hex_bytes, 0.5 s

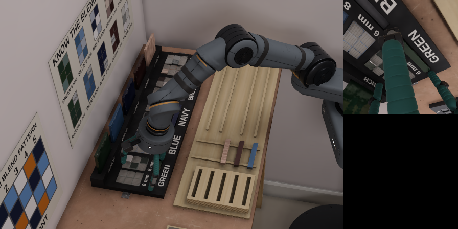R -158 1278 1078, -26 96 7, 93 27 -25, 123. Base. Camera 1309, -4 70 71, 100 6 0

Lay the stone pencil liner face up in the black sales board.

8417FB6BB8008008000A6800800800
